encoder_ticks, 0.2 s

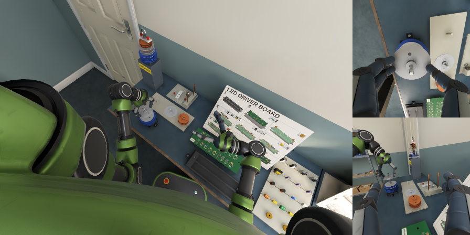R joints 4 -16 110 91 -102 4, 418 -12 221, 53 85 0, 85 -53 0, 126, tips 0 -75 146, 12 74 147, -12 74 147. L joints 26 -6 125 33 -94 132, 426 328 140, 1 1 -100, 85 -52 0, 63, tips 0 39 145, 12 -41 147, -12 -41 147. Torso joints 662. Camera 92 22 848, 43 15 -89, 33 -94 0
2090,1869,3300,3082,891,2097,126,0,-75,146,12,74,147,-12,74,147,2348,1982,3475,2418,977,3548,63,0,39,145,12,-41,147,-12,-41,147,662

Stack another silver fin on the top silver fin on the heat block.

2090,1869,3300,3082,891,2097,126,0,-75,146,12,74,147,-12,74,147,2348,1959,3430,2417,1034,3511,48,0,33,145,12,-35,146,-12,-35,147,662
